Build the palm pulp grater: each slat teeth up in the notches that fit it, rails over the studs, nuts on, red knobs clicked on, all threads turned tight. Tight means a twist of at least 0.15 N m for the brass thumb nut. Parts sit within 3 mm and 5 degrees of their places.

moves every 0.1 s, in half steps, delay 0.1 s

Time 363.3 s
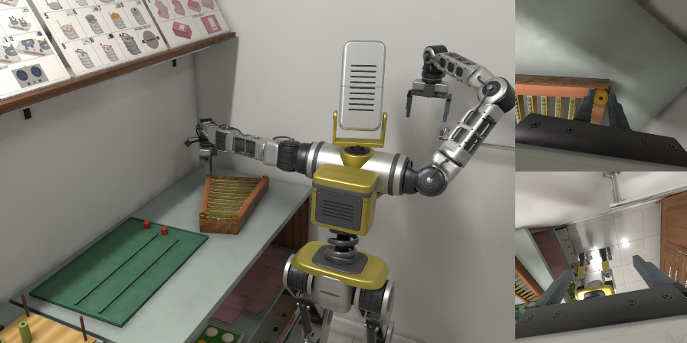C525 R647634646500600500590500456110e671594579 L446723729500600500533500594025e473658663

L500500500500598500510
L500500500500562500500
hold
hold
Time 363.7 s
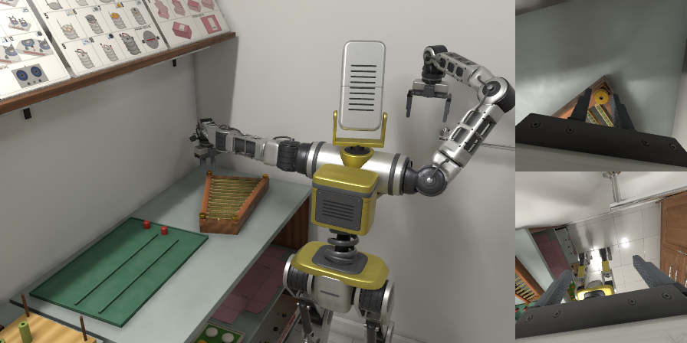C525 R647634646500600500590500456110e671594579 L446723729500600500579500561035e473658663

L500500500500492500500
L500500500500456500500e499492497
L500500500500416500500
L500500500500398500500
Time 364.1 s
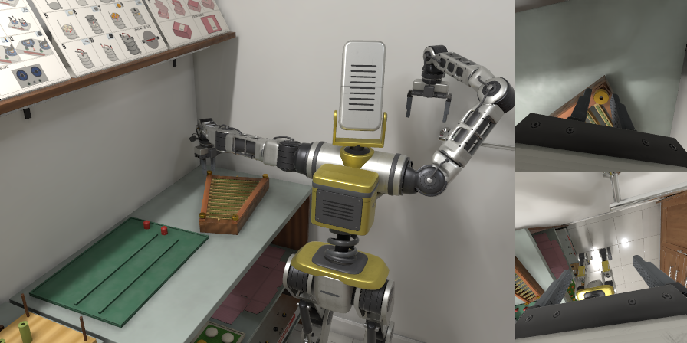C525 R647634646500600500590500456110e671594579 L446723729500600500563500578035e473658663

L500502500500396500500
L500500500500396500500
L500500500500396500500
L500500500500396500500
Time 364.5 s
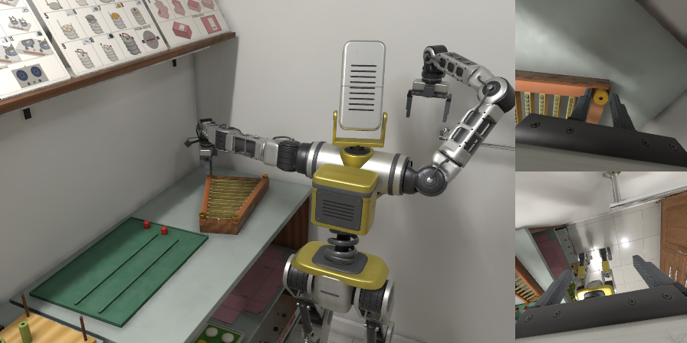C525 R647634646500600500590500456110e671594579 L446723729500600500499500600035e473658663

L500500500500396500500
L500500500500396500500
L500500500500396500500
L500500500500394500500e500492500
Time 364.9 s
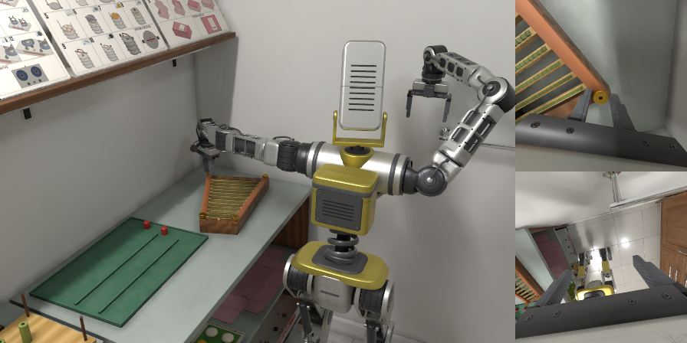C525 R647634646500600500590500456110e671594579 L446723729500600500428500570035e473658663

L501500498500394500500
L500500500500396500500
L500500500500396500500
L502500501500396500500
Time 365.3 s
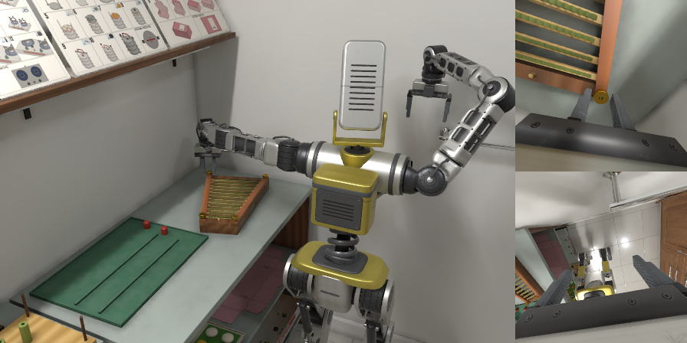C525 R647634646500600500590500456110e671594579 L446723729500600500400500498035e473657663

L500500500500396500500
L500500500501396498500
L500500500501396498500
L500500500500396500500
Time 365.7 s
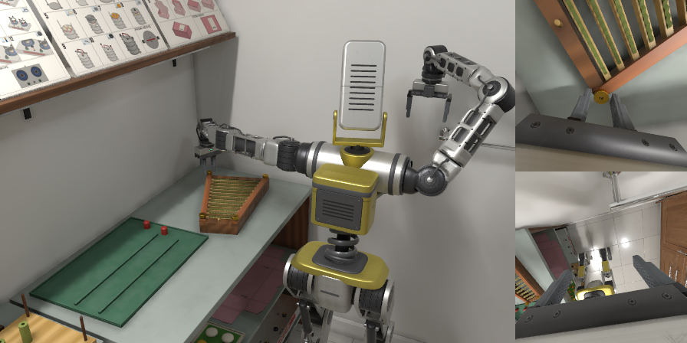C525 R647634646500600500590500456110e671594579 L446723729500600500439500421035e473658663

L500500500500396500500
L500500500500394500500e498494499
L498500499500394500500
L500498500500396500500
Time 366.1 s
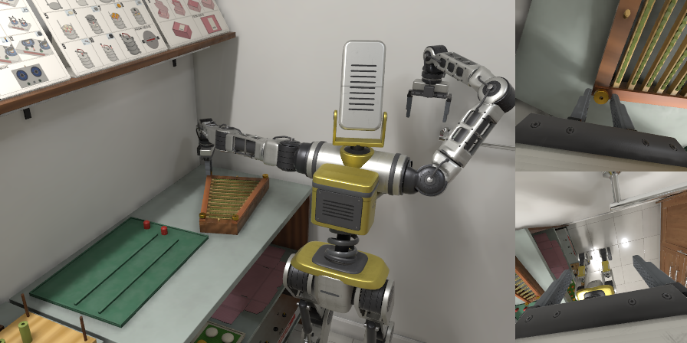C525 R647634646500600500590500456110e671594579 L446723729500600500514500401035e473657663

L500500500500396500500
L500500500500396500500
L500500500500396500500
L500500500500396500500
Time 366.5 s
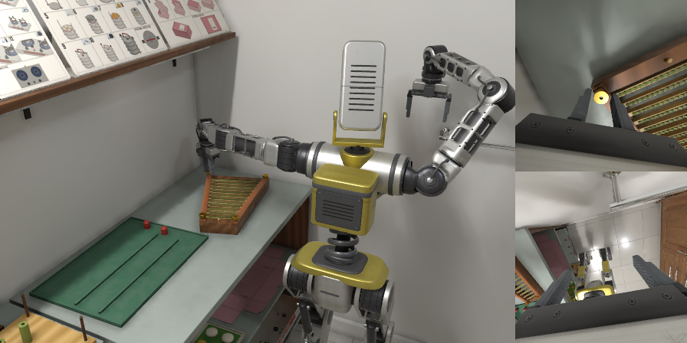C525 R647634646500600500590500456110e671594579 L446723729500600500574500433035e473658663

L500500500500402500500
L500500500500440500500
L500500500500480500500
hold
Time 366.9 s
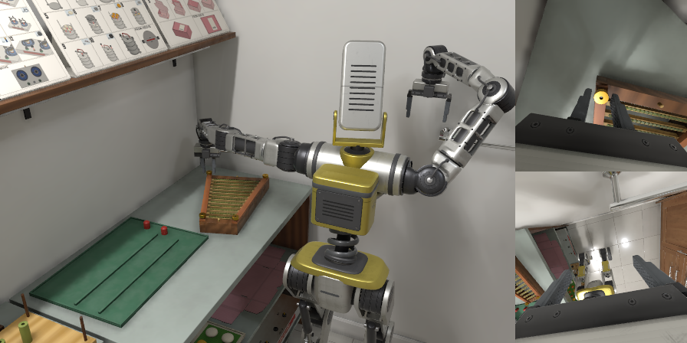C525 R647634646500600500590500456110e671594579 L446723729500600500600500491035e473658663

L500500500500500500465
hold
hold
hold
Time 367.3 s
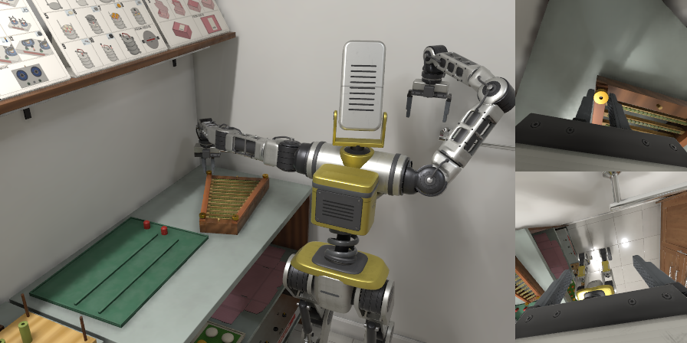C525 R647634646500600500590500456110e671594579 L446723729500600500600500493024e473658663

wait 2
L500500500500544500500
L500500500500588500500e500494500
L500500500500604500500
L500500500500604500500
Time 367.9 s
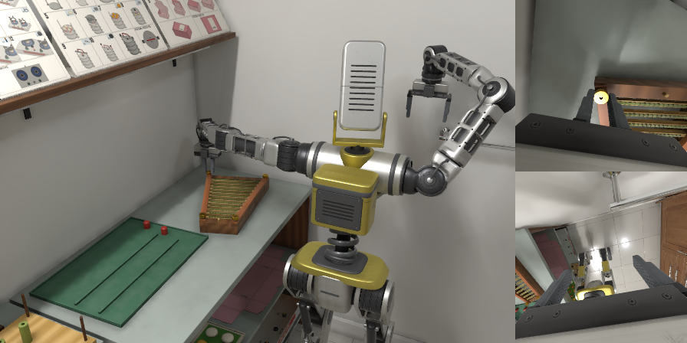C525 R647634646500600500590500456110e671594579 L446723729500600500588500452024e473657663

L500500500500604500500
L500500500500604500500
L500500500500604500500
L500500500500604500500
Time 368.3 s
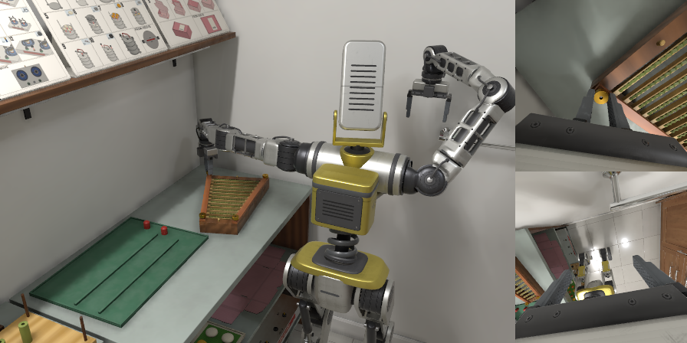C525 R647634646500600500590500456110e671594579 L446723729500600500528500404024e473658663

L500500500500606500500
L500500500500606500500
L500500500500604500500e499492502
L500500500500604500500
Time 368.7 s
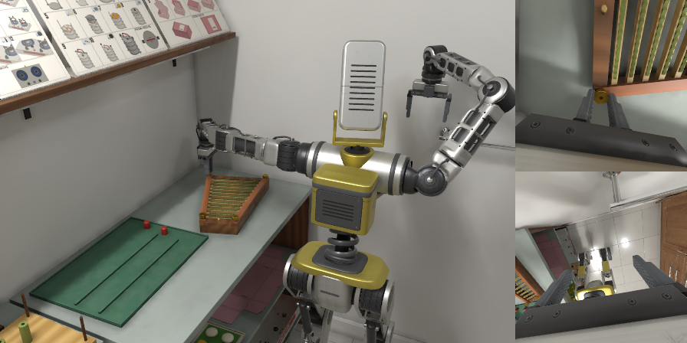C525 R647634646500600500590500456110e671594579 L446723729500600500460500408024e473658663

L500500500500604500500
L500500500500604500500
L500500500500604500500
L500500500500606500500
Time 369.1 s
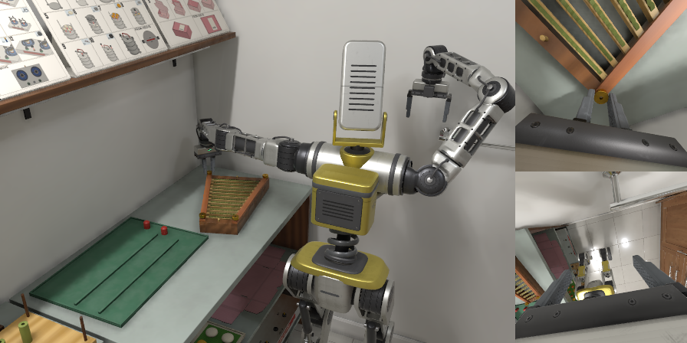C525 R647634646500600500590500456110e671594579 L446723729500600500407500464024e473657663

L500500500500606500500
L500500500500604500500
L500500500500604500500
L500500500500604500500
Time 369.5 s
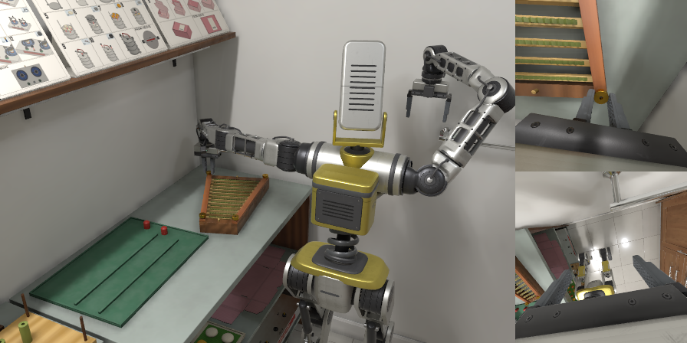C525 R647634646500600500590500456110e671594579 L446723729500600500409500541024e473658663

L500500500500604500500
L500500500500606500500
L500500500500606500500
L500500500500604500500e499494502
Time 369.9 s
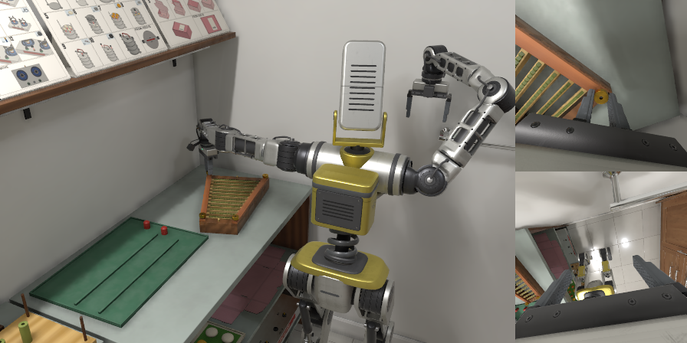C525 R647634646500600500590500456110e671594579 L446723729500600500466500594024e472658662

L500500500500604500500
L500500500500604500500
L500500500500604500500
L500500500500598500510
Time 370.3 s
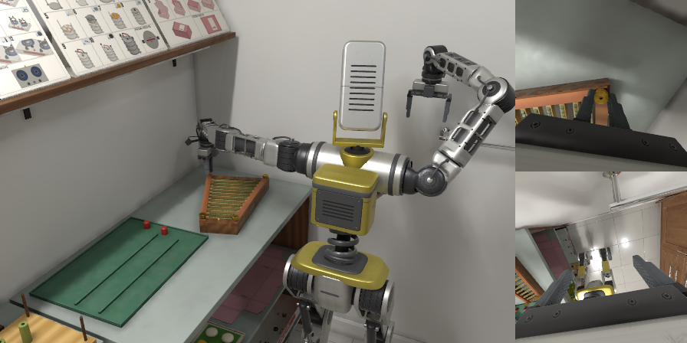C525 R647634646500600500590500456110e671594579 L446723729500600500551500586024e472658662

L500500500500562500500
hold
hold
L502500501500492500500
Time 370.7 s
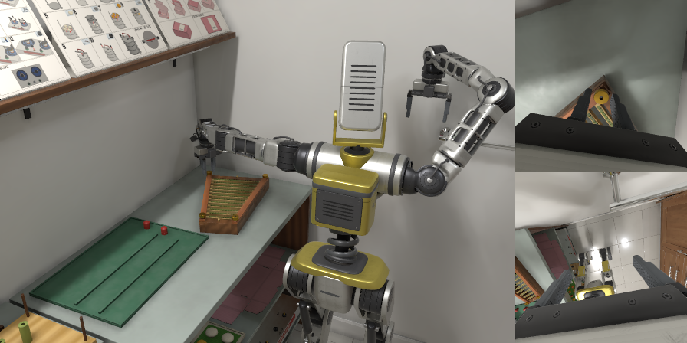C525 R647634646500600500590500456110e671594579 L446723729500600500579500561034e472658663

L500500500500456500500
L500500500500416500500
L500500500500398500500
L500502500500396500500
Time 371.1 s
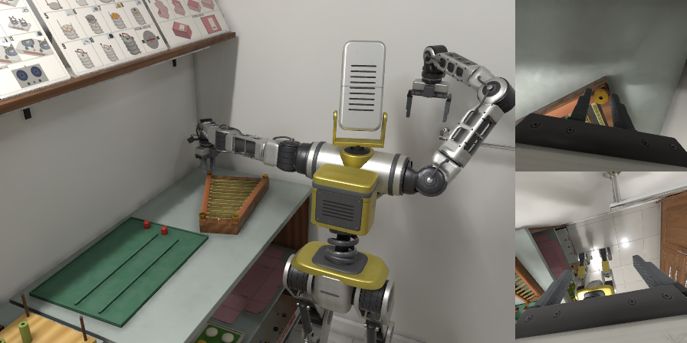C525 R647634646500600500590500456110e671594579 L446723729500600500547500589034e472658662

L500500500500394500500e499494502
L500500500500394500500
L500500500500394500500
L498500499500396500500
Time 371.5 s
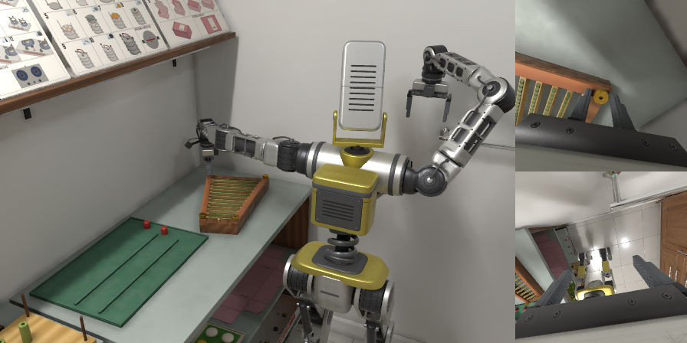C525 R647634646500600500590500456110e671594579 L446723729500600500479500598034e472658663

L500500500500396500500
L500500500500394500500
L500500500500394500500
L500500500500396500500
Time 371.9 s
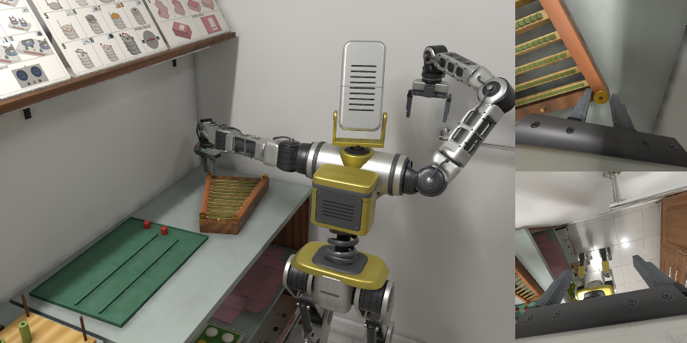C525 R647634646500600500590500456110e671594579 L446723729500600500415500553034e472658663

L500500500500396500500
L500500500500394500500e501492503
L500500500500394500500
L502500501501396498500
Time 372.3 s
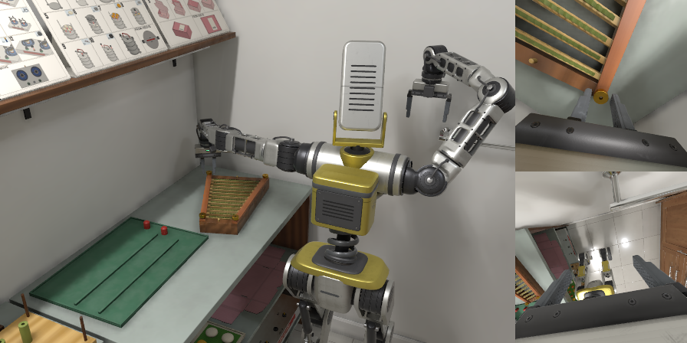C525 R647634646500600500590500456110e671594579 L446723729499600500406499467034e473657663

L500500500501396498500
L498500499500394500500
L500500500500394500500
L500500500500394500500
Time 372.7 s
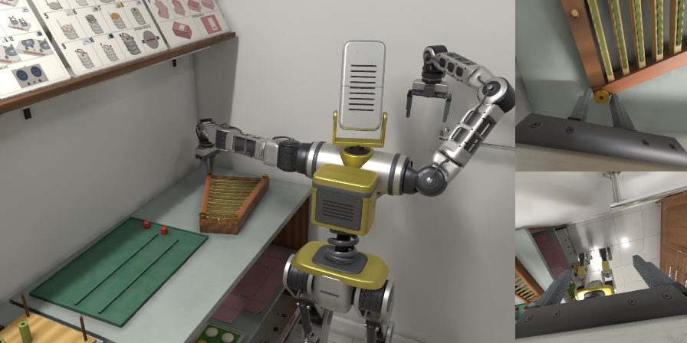C525 R647634646500600500590500456110e671594579 L446723729500600500458500409034e473658663

L500500500500396500500
L500500500500396500500
L500500500500394500500
L500500500500394500500
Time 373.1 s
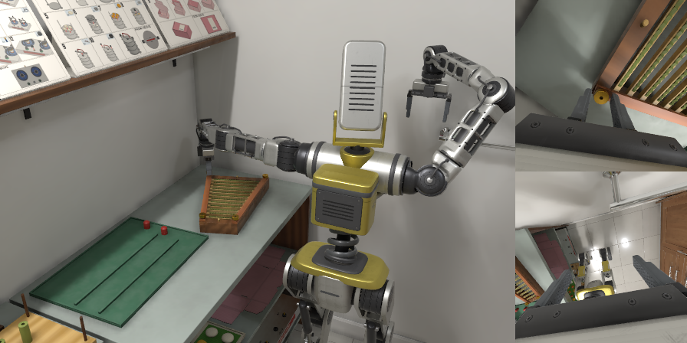C525 R647634646500600500590500456110e671594579 L446723729500600500535500407034e473658663

L500500500500396500500
L500500500500396500500e499494497
L500500500500394500500
L500500500500402500500
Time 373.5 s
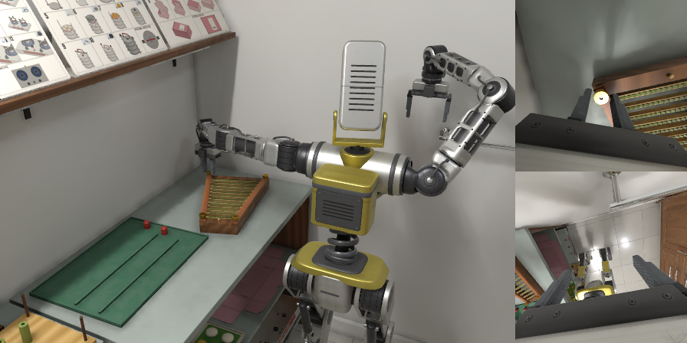C525 R647634646500600500590500456110e671594579 L446723729500600500587500451034e473658663

L500500500500440500500
L500500500500478500500
hold
L500500500500500500465
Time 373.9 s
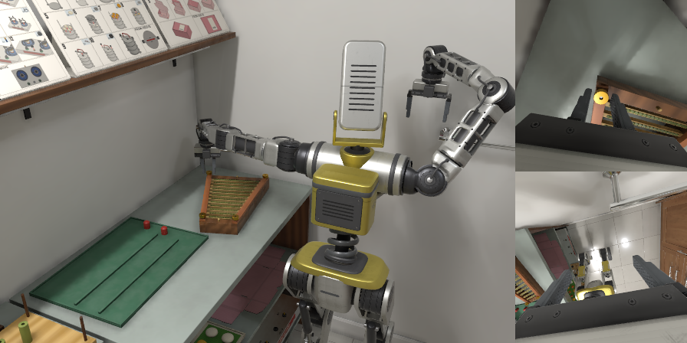C525 R647634646500600500590500456110e671594579 L446723729500600500600500497034e473658663

hold
hold
hold
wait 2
L500500500500546500500
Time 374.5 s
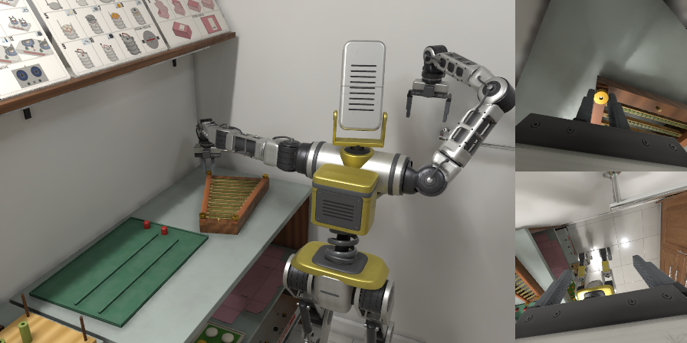C525 R647634646500600500590500456110e671594579 L446723729500600500600500497024e473658663

L500500500500590500500
L500500500500604500500
L500500500500604500500
L500500500500604500500
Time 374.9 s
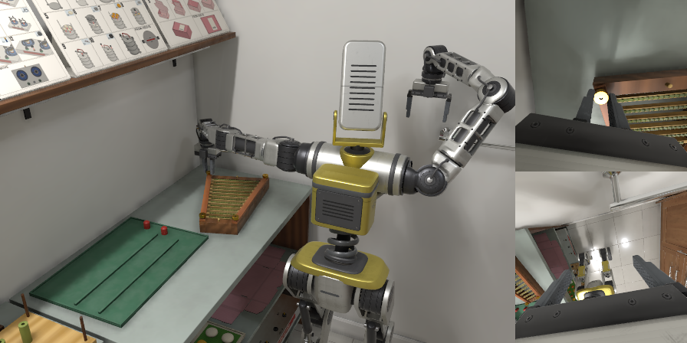C525 R647634646500600500590500456110e671594579 L446723729500600500579500438024e473658663

L500500500500606500500e499496497
L500500500500606500500
L500500500500604500500
L500500500500604500500
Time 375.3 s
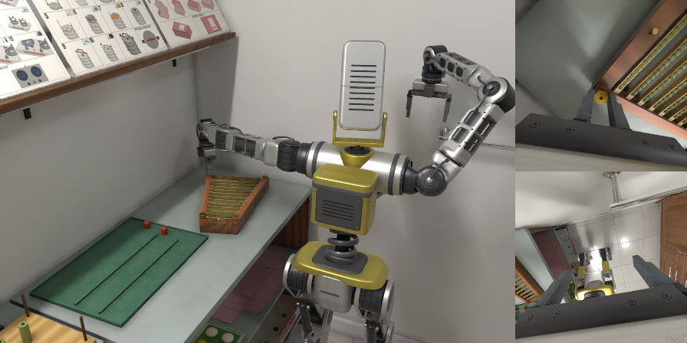C525 R647634646500600500590500456110e671594579 L446723729500600500511500401024e473658663

L500500500500606500500
L500500500500606500500
L500500500500606500500
L500500500500606500500e499494502
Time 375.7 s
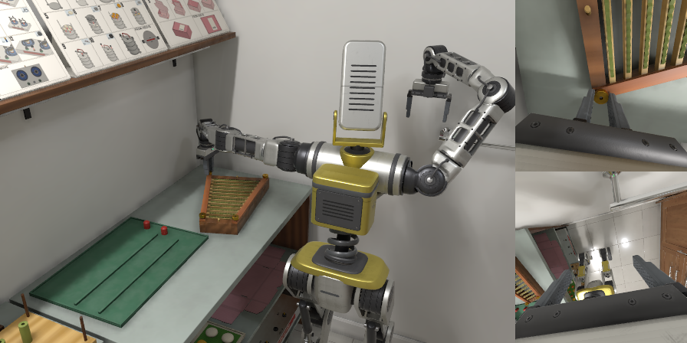C525 R647634646500600500590500456110e671594579 L446723729500600500445500417024e473658663

L500500500500604500500
L500500500500604500500
L500500500500606500500
L500500500500606500500
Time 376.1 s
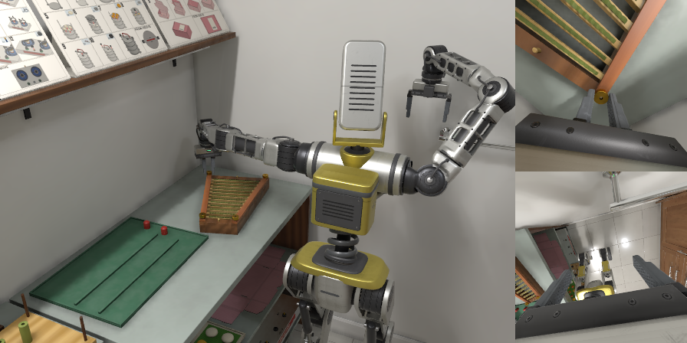C525 R647634646500600500590500456110e671594579 L446723729500600500400500491024e472658663

L500500500500606500500
L500500500500606500500
L500500500500604500500
L500500500500604500500
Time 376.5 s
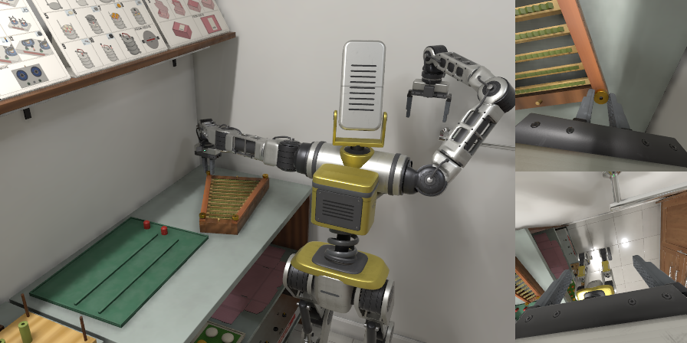C525 R647634646500600500590500456110e671594579 L446723729500600500418500558024e472658662

L500500500500606500500
L500500500500606500500e500494504
L500500500500606500500
L500500500500604500500
